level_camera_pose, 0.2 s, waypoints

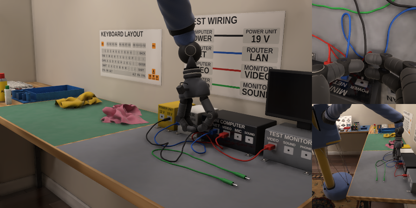R 143 303 1030, 11 97 -22, -71 23 67, 1, tips 0 -12 158, 15 11 160, -15 12 160. Base. Camera 345, 0 20 98, 100 -1 0
R536576508511597478429523567001t500500500i500500500m500500500 B500500500

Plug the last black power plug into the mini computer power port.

R536576509511597478429523567000t500519487i500485491m500483491
